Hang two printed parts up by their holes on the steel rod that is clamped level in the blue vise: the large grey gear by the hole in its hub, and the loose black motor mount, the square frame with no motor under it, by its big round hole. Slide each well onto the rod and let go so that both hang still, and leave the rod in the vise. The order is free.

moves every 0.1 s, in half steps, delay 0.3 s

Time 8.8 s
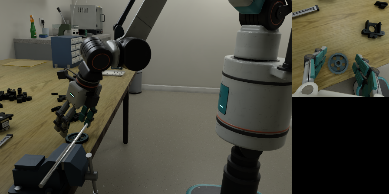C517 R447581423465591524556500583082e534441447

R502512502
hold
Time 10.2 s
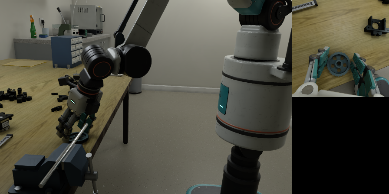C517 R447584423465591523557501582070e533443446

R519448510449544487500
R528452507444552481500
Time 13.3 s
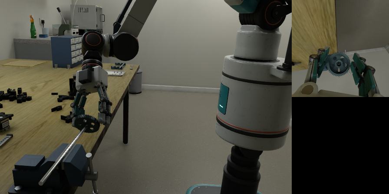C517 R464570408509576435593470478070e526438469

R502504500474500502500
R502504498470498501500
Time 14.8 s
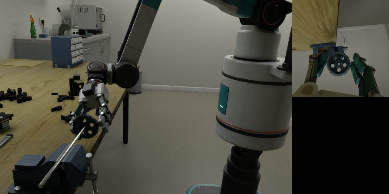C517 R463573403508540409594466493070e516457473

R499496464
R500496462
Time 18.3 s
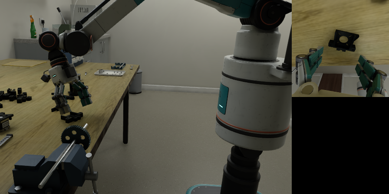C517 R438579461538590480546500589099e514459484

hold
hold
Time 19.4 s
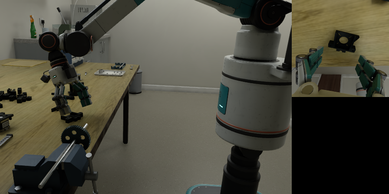C517 R438580460537591480546500589099e514461483

R500510502500498500500
R502504500
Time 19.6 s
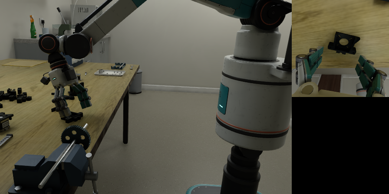C517 R438583460537591480546500589099e513463483

hold
hold
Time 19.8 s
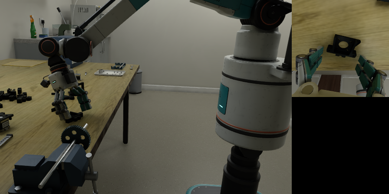C517 R438585460538591480546500589096e513465483

R502496502500500500477
hold
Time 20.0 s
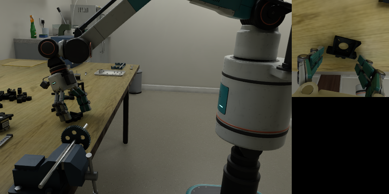C517 R438586460538591481546500589096e512465483

hold
hold
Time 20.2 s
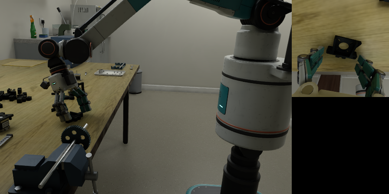C517 R438586460538591481546500589093e512465483

hold
hold
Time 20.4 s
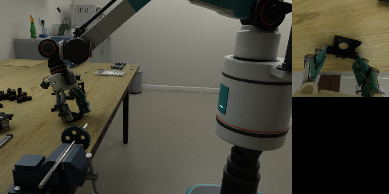C517 R438586460538591481546500589081e512465483

R502492502
R502484502496498502500
R506472503489488507500
R512464503481478512500
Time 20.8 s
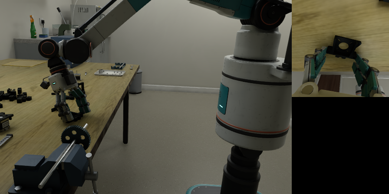C517 R438586460538591481546500589081e513465483

R522458498470466519500
R531458491462456525500
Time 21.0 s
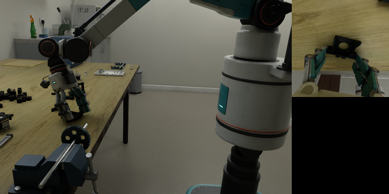C517 R438584460537591480544502590081e513462484

R540464478457450532500
R546470464454446536500
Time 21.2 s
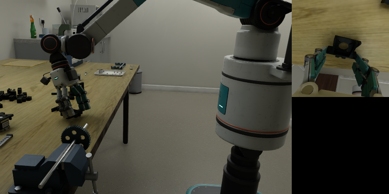C517 R439580460534591475534513593081e515455485

R549478452456446540500
R552484443458446544500
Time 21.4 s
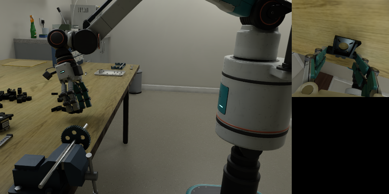C517 R443576459530590467514530594081e518447487

R553490433461448549500
R551496424463448551500
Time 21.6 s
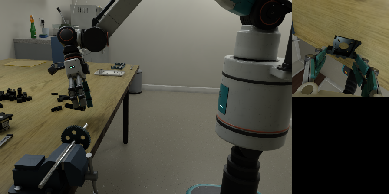C517 R448573454524587458489546588081e520442487

R545500422465450553500
R538504421467452557500
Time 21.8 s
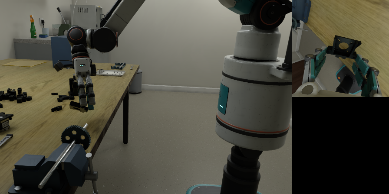C517 R454572447518584449463554575081e523438486

R529506424468456561500
R519508429472458562500
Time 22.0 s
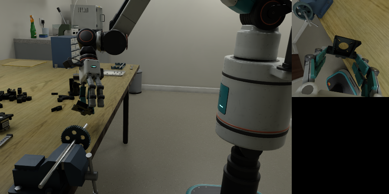C517 R459572438513580441439553558081e523437483

R510508441476464558500
R502506452479470550500
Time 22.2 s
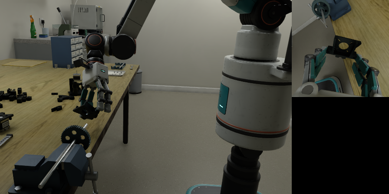C517 R463573429507574433419543540081e523438480

R499504468487478535500
R498502484492488521500
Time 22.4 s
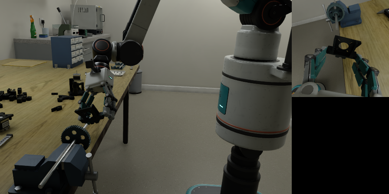C517 R464574422501568427406526523081e522441478

R499500494495494512500
hold
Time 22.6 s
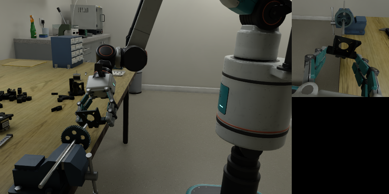C517 R464575417497563422401510511081e521444476

R502496502
hold
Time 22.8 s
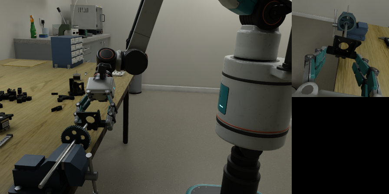C517 R464575415496561421400504508081e521445476

hold
hold
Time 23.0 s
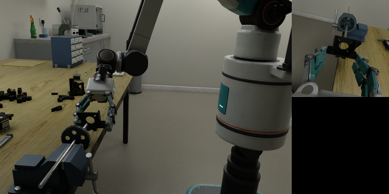C517 R464575415496560420400503507081e520445476

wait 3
R500498496
R499498486
R499500468498502502500
R498502454494502501500
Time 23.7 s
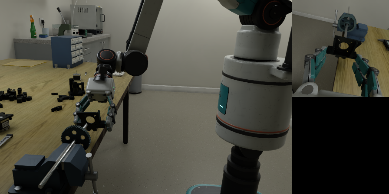C517 R464575415496560420400503507081e521445476

R497506442488500503500
R496508437482500502500
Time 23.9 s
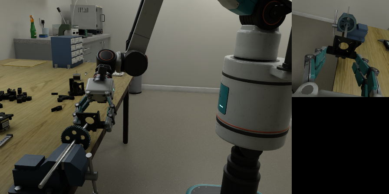C517 R463575413496560420400503507081e521446474

R498506438478500502500
R497504443478502502500
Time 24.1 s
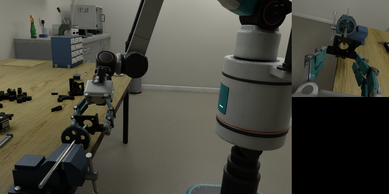C517 R463576407495558419400503508081e520449471

R500504458484502501500
R501504472492500501500
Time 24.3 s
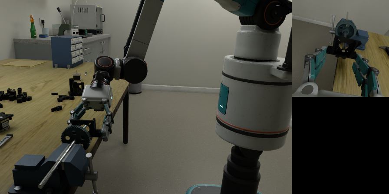C517 R462577400495552415400502507081e519454468

R501502484
R501498492498500500500
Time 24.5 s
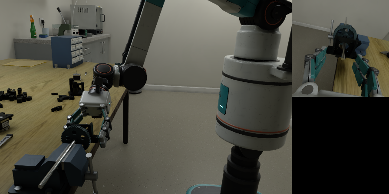C517 R462578393494545411400502508081e518458465

hold
hold
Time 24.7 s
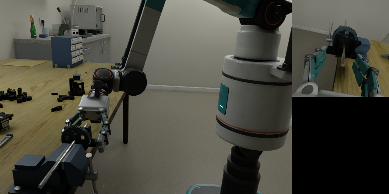C517 R462579391494543410400502508081e518460464

hold
R502498502500500500518
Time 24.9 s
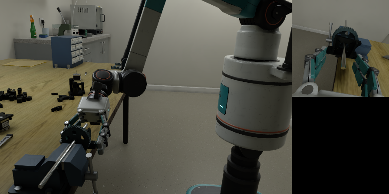C517 R462579390494543410400503508081e518460464

hold
hold
hold
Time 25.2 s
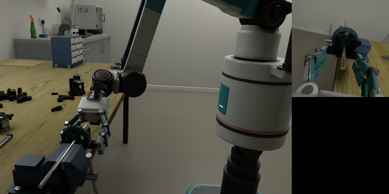C517 R462579390494543410400503508081e518460464

hold
hold
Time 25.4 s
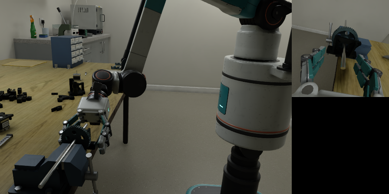C517 R462579390494543410400503508099e518460464

R502494504
R503492510
